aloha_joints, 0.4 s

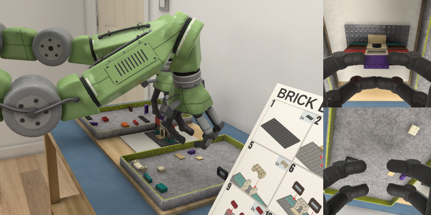R joints 8 -18 72 65 59 -136 -69, 521 -228 102, 22 10 -97, -42 91 0, 24, tips 18 -20 130, 18 20 130, -18 20 131, -18 -20 131. L joints -21 18 55 30 47 -129 -23, 575 3 70, 1 -1 -100, 1 100 -1, 25, tips 20 19 131, 18 -22 131, -18 -5 130, -18 5 130. Torso joints 674. Base. Camera 112 -865 425, 43 85 -31, 89 -45 1
[-0.371, 0.318, 0.960, 0.526, 0.813, -2.249, -0.400, 0.20, 0.020, 0.019, 0.131, 0.018, -0.022, 0.131, -0.018, -0.005, 0.130, -0.018, 0.005, 0.130, 0.143, -0.313, 1.249, 1.139, 1.030, -2.374, -1.203, 0.19, 0.018, -0.020, 0.130, 0.018, 0.020, 0.130, -0.018, 0.020, 0.131, -0.018, -0.020, 0.131, 0.674, 0.000, 0.000, 0.000]

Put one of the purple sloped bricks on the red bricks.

[-0.375, 0.312, 0.957, 0.527, 0.800, -2.239, -0.398, 0.08, 0.019, -0.002, 0.118, 0.018, 0.008, 0.113, -0.018, 0.020, 0.110, -0.018, -0.020, 0.111, 0.143, -0.308, 1.249, 1.134, 1.030, -2.376, -1.201, 0.19, 0.018, -0.020, 0.130, 0.018, 0.019, 0.131, -0.018, 0.020, 0.131, -0.018, -0.020, 0.131, 0.674, 0.000, 0.000, 0.000]
